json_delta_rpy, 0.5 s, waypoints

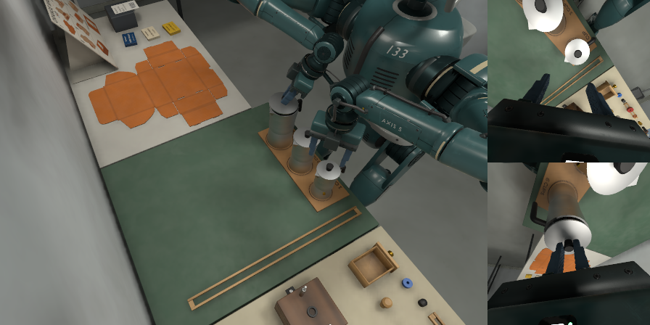R 280 -121 988, 29 -30 -91, 71 71 0, 19. L 330 130 1021, 0 0 -100, -56 83 0, 70. Base. Camera 753 442 1674, -29 -50 -82, -87 50 0

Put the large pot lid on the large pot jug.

{"right": {"position": {"x": -2.6, "y": 1.7, "z": -9.2}, "rotation": {"roll": 2.5, "pitch": 2.5, "yaw": 0.0}, "grip": 0.09}, "left": {"position": {"x": -0.2, "y": -0.3, "z": 0.0}}}
